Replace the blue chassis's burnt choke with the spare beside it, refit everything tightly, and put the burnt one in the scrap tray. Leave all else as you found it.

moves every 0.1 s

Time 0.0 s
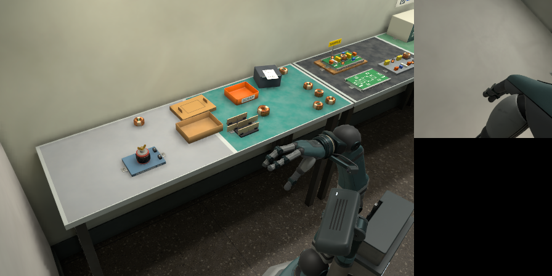C540 R546666405428554456448416482096t515488623i521606624m504606625e622745451

hold
R500499500
R500497500e500497500
R500493500e501493501
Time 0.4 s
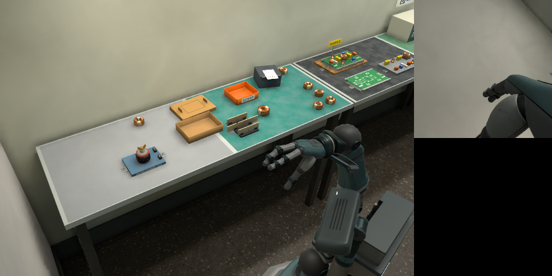C540 R546665405428554456448416482096t515488623i521606624m504606625e622745451

R500490500e501489501
R500487500e501487500
R500484500e501484500
R500481500e501481500
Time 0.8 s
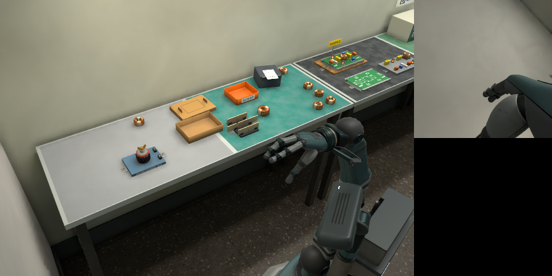C540 R546658405428554456448416482096t515488623i521606624m504606625e622739451

R500479500e499479499
R500476500e494478497
R500474500e491478495
R500476500e494478497
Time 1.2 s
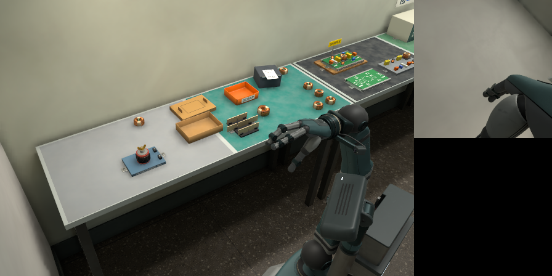C540 R546647405428554456448416482096t515488623i521606624m504606625e620730449

R500479500e500480500
R500481500e503480501
R500481500e502480501
R500479500e500480500
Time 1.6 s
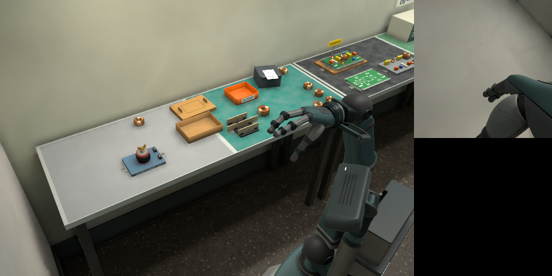C540 R546638405428554456448416482096t515488623i521606624m504606625e620721449

R500479500e499479500
R500479500e499479499
R500480500e500480500
R500481500e502480501
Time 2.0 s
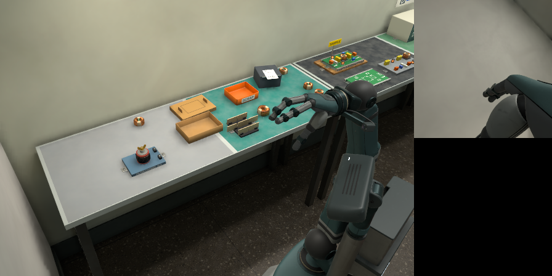C540 R546629405428554456448417482096t515488623i521606624m504606625e619711449

R501479501e500480500
R500479500e499480500
R499480500e501480500
R500481500e503480501
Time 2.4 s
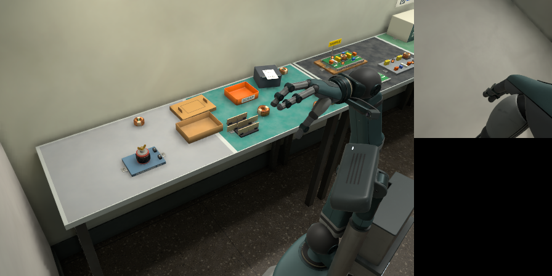C540 R546620405428554456448416482096t515488623i521606624m504606625e619703449

R501481500e502480501
R500480500e501480500
R500478500e499479499
R500479500e500479500
